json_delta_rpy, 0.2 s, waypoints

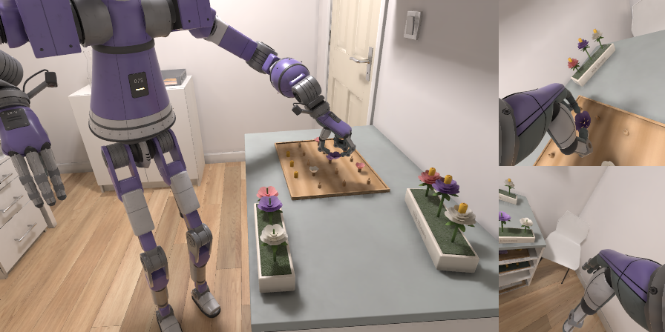R 379 -302 273, 0 0 -100, 100 0 0, 96, tips 15 -12 123, 21 106 124, 4 106 125, -13 107 122. L 452 422 96, 0 0 -100, -93 -37 0, 20, tips 17 -22 106, 17 -71 108, 6 -44 66, -10 -41 59. Base. Camera 994 -301 542, -72 52 -47, 61 79 -6

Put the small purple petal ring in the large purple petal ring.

{"right": {"position": {"x": 0.2, "y": 0.1, "z": -0.1}, "rotation": {"roll": 0.1, "pitch": 0.0, "yaw": 0.0}}, "left": {"position": {"x": 26.7, "y": -99.0, "z": 21.5}, "rotation": {"roll": 0.0, "pitch": -0.1, "yaw": 1.3}, "grip": 0.17, "thumb": {"thumb_x": -0.1, "thumb_y": -1.8, "thumb_z": -0.8}, "index": {"index_x": 0.2, "index_y": 3.5, "index_z": -1.1}, "middle": {"middle_x": 0.0, "middle_y": 0.0, "middle_z": 0.4}, "ring": {"ring_x": 0.0, "ring_y": 1.0, "ring_z": 1.3}}}
